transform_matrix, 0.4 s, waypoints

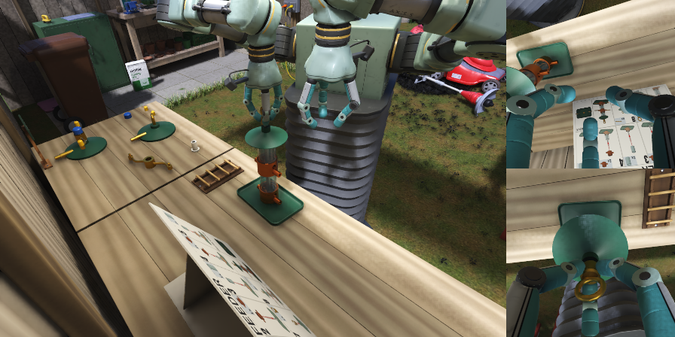R 394 -105 299, 0 0 -100, -84 -54 0, 16, tips 0 -16 146, 13 8 146, -15 8 146. L 456 67 360, 1 0 -100, 9 100 0, 39, tips 0 28 146, 24 -14 147, -24 -14 146. Base. Camera 1000 211 663, -68 -41 -61, -47 88 -7
right matrix: 0.541 -0.841 0.000 0.394 -0.841 -0.541 -0.001 -0.105 0.001 0.001 -1.000 0.299; gripper: 0.016; thumb: 0.000 -0.016 0.146; index: 0.013 0.008 0.146; middle: -0.015 0.008 0.146
left matrix: -0.996 0.093 0.005 0.456 0.093 0.996 -0.004 0.067 -0.005 -0.003 -1.000 0.360; gripper: 0.039; thumb: 0.000 0.028 0.146; index: 0.024 -0.014 0.147; middle: -0.024 -0.014 0.146
base: 0.000 0.000 0.000

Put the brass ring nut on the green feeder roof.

right matrix: 0.379 -0.925 -0.001 0.393 -0.925 -0.379 -0.001 -0.106 0.001 0.001 -1.000 0.294; gripper: 0.001; thumb: 0.000 -0.005 0.141; index: 0.001 0.001 0.139; middle: -0.002 -0.001 0.138
left gripper: 0.040; thumb: 0.000 0.027 0.146; middle: -0.025 -0.015 0.146
